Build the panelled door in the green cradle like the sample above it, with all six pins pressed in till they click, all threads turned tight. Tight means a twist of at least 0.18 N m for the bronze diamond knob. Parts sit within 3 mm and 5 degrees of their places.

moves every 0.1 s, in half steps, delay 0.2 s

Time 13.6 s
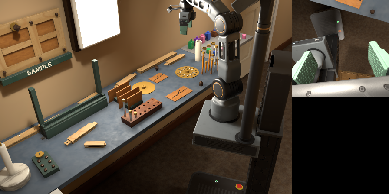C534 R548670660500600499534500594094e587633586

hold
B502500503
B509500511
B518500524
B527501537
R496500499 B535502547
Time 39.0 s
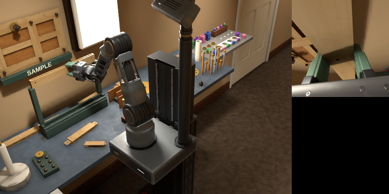C534 R384705629409500542500600500051e465643563

hold
hold
R514500487
R525500474500498500500
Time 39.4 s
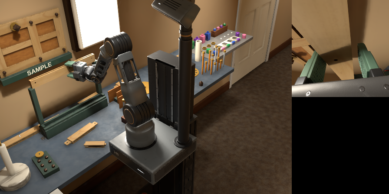C534 R384706629409501542500600500060e465643563

R530500467505492497500
R528498469511486494500
R525494472518482490500
R519490475524476487480
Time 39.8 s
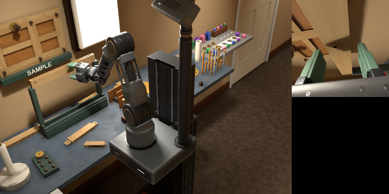C534 R390705623407501537503600504060e469641559

R514486479524474487500
R509482484524472487500
R505480487526472486500
R504480489525474484500
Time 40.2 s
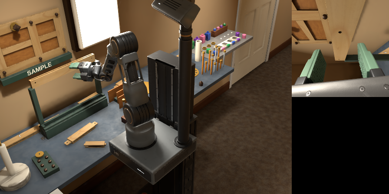C534 R393703618402505520510597522051e473640557

R500480492525474484500
R499480494523474485500
R499480494523474485500
R499482494525474484500
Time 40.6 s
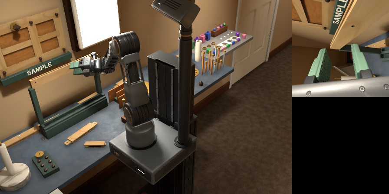C534 R393698617401514502514590542040e474639556

R497482497525474484500
R496484499523474485500
R496484499523474485500
R496484499523474485500
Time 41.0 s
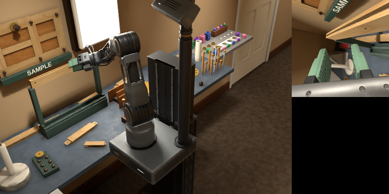C534 R393694616405527487514579560040e474639556

R496486499523474485500
R496486499525474484500
R496484501525474484500
R498486500525474484500
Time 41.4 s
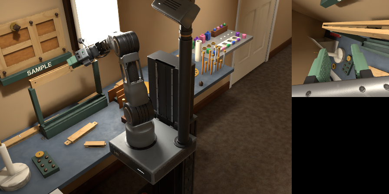C534 R392691616412541475509565575040e473640558

R497488503523474483500
R497486503523476483500
R497486503523476483500
R497486503523474485500
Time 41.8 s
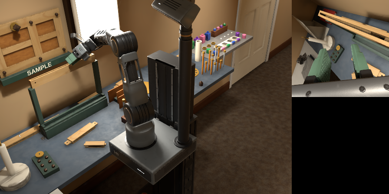C534 R392689616422555468502552585040e472641560

R495486505523474485500
R497486505525474482500
R497486505525474482500
R497484505523474483500
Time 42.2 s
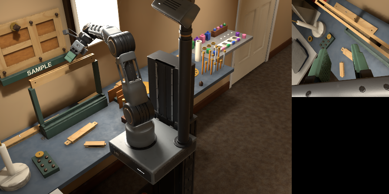C534 R391686617436569466490537592040e469642563

R495486507523474483500
R495486507523474483500
R497486507523474483500
R498484509523474483500
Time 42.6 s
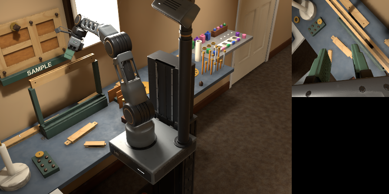C534 R390682619455584469474521594040e463644566

R496484509523474483500
R494484511522474481500
R494484511520474481500
R495484513521474483500
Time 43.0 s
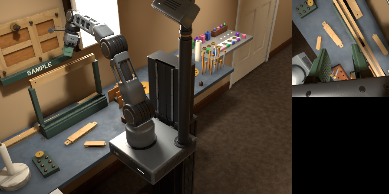C534 R389679621472593477457510590040e458647569

R494484518521472483500
R494488520523472483500
R494504520521474483500
R499516515521476483500
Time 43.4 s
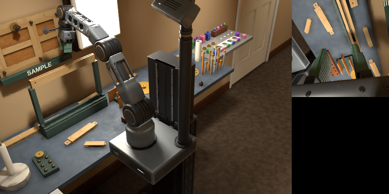C534 R388676624489599488441503580040e451652573

R500520508515480486500
R501516504510486492500
R500510502
R500504500502498498500
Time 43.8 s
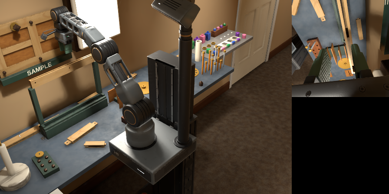C534 R388679627499600498430501572040e448654573

hold
R500500500
R500504500
R487534497
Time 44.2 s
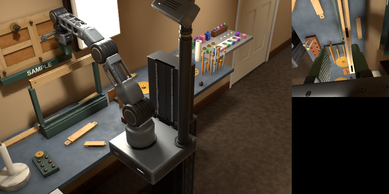C534 R388680627501600499429501570040e448654572

R472566496
R466582493500502502500
R468580495
R481560496
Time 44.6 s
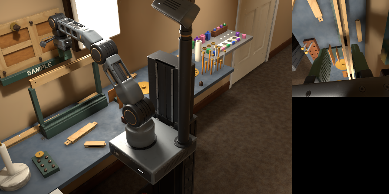C534 R384689626500600499429501570040e447654572

R494542499
R500532500
R502530500500500500500
R500518498
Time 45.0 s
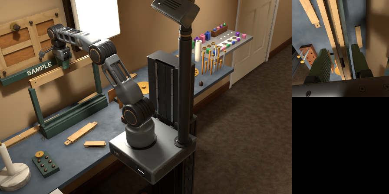C534 R381701625500600499429500571040e446654571

hold
R500498500
R500500500500500500460
hold
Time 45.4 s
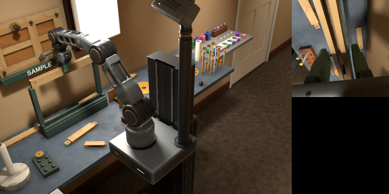C534 R381704625500600499429500571040e446654571

R500500500
hold
hold
hold
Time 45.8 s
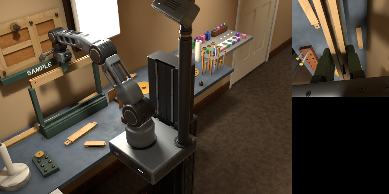C534 R381704625500600499429500571021e446654571

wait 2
R507492494
R514486487
R522490477
R523504474
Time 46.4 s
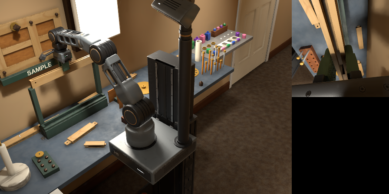C534 R382704625500600499429501571020e446654571

R515536482
R505568493
R500596500500498498500
R500606500
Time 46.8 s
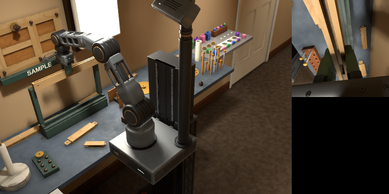C534 R386708620500600499429500571020e451650567

R502612500500500498500
R502612500499500496500
R500614500499500496500
R500608500
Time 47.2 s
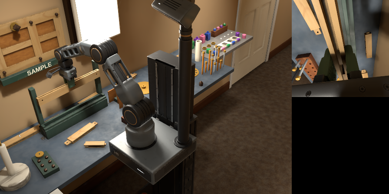C534 R386731620501600499429502570020e447652569

R498600502
R498590502
R498562502
R500536498
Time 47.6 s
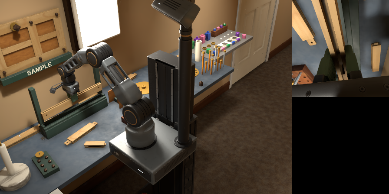C534 R385756621503600498429503570020e440661576

R497514497
R495504495
R495504495
R495510495498502502500
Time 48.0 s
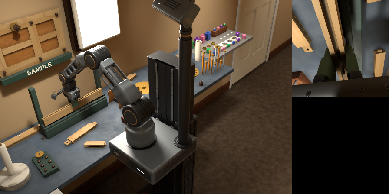C534 R385762621503600498429503570020e438663577

R497516497501502504500
R498518498503500503500
R497512497
hold
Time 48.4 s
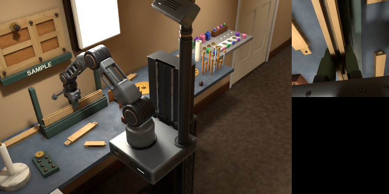C534 R385764621500600499429501570020e438664577

R497508497500500500500
hold
hold
R495500495498500498500
R495492495497500497500
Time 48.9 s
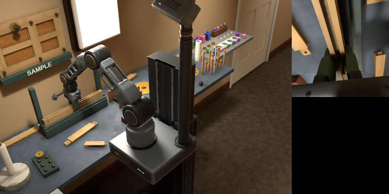C534 R385764621500600499429501570020e438664577

R495486495499500496500
R497484495501500496500
R500490498
R502492502
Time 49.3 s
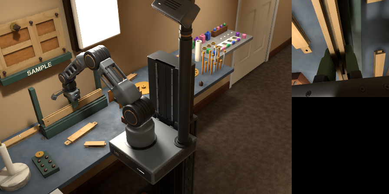C534 R385762621503600500429503570020e438664577

R502484502497500503500
R502470502
R502444500
R503426497
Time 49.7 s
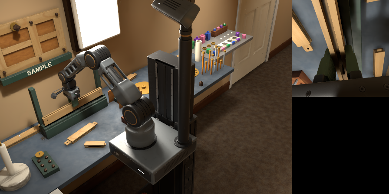C534 R385760621503600498429503570020e438663577

R503446497
hold
hold
R500500500
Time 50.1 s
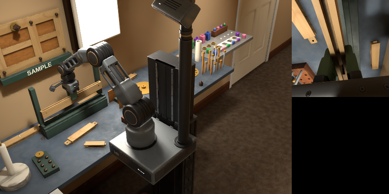C534 R386749620503600498429503570020e442658574

hold
R500498502
R499504504
R497536507
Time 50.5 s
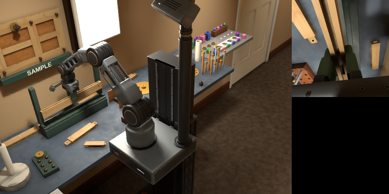C534 R386749621503600498429503570020e442658574

R497566505
R497564503
R498538500502500500500
R495516497
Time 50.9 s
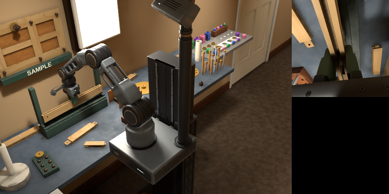C534 R386759621503600498429504570020e439663577

R493506495
R493506497500500502500
R496510499499500504500
R498516500499500504500
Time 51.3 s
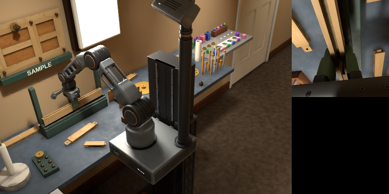C534 R385762621503600499429503570020e438664577

R498516500501500504500
R498512500
R498504500502500502500
hold
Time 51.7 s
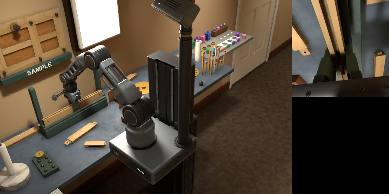C534 R385765621500600499429501570020e438664578

hold
R498506500
R500512500
R500510500
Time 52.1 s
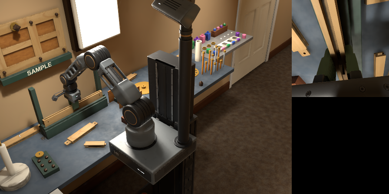C534 R385766621500600499429501570020e437665578

hold
hold
R500500500500500500514
hold
hold
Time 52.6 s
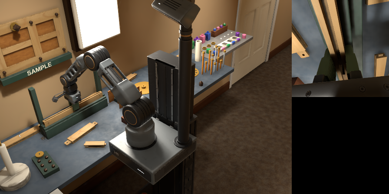C534 R385767621500600500429500570020e437665578

hold
R500500500
hold
hold
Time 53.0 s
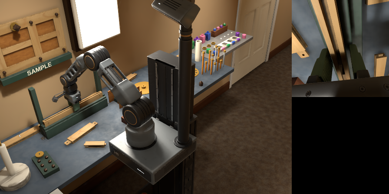C534 R385767621500600500429500570034e437665578

hold
R500486500
R500468500
R502448502
R509434502500500500526
R531428510
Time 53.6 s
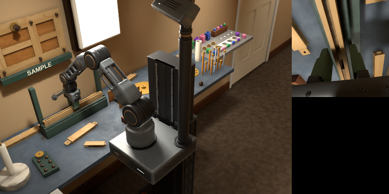C534 R385762621500600500429500570034e438664577

R555430517
R579446524498498502500
R590464527497496505500
R596480528493496508500
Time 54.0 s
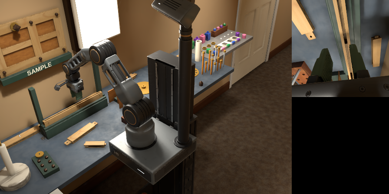C534 R396747624499600499429500570042e449654573

R595488531492494512500
R594494535490494512500
R586496537490496512500
R562500531492498510500
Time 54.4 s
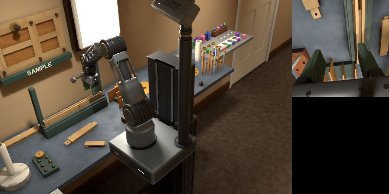C534 R416744631491599494426498567060e460649574

R538500524493500506500
R517500513
hold
hold
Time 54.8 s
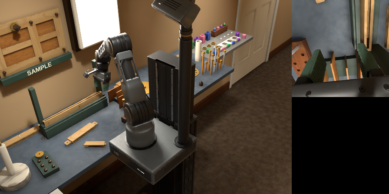C534 R425743636486598488426497567060e465649577

hold
hold
B497500500
B491500500
B485500500
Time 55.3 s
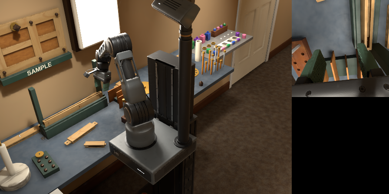C534 R426743636486598489426497567060e465649577

B479500500
B473500500
B466500500
B461500500
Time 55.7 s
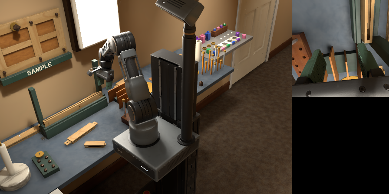C534 R431743642486598489426497567060e471649583

B455500500
B451500500
B446500500
B441500499
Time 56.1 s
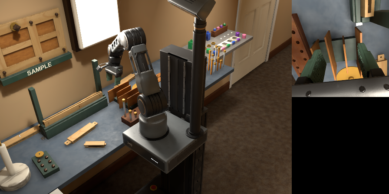C534 R445743655486598489426497567060e484649596

B438500499
B435500500
B432500500
B429500500
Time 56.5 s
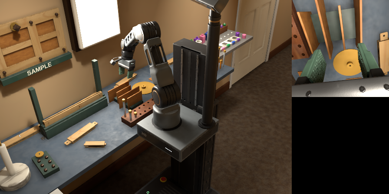C534 R463743674486598489426497567060e503649615

B427500500
B426500500
B426500500
B426500500
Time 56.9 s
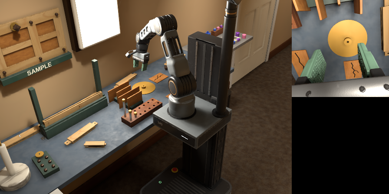C534 R486743696486598489426497567060e525649637

B425500500
B426500500
B428500500
B429500500
